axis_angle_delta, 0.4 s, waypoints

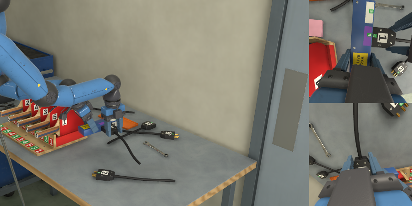R 551 79 122, 7 2 -100, -90 -42 -7, 48. L 458 140 121, 45 15 -88, 33 -94 1, 59. Base. Camera 318 -1660 959, 21 91 -37, 98 -20 6

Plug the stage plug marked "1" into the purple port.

right position: -0.6 1.1 0.2; rotation: 0.90 0.35 0.26 2.1; gripper: 3.8
left position: 0.5 -1.0 0.4; rotation: -0.25 -0.32 -0.91 4.0; gripper: 4.9
base: 0.0 0.0 0.0
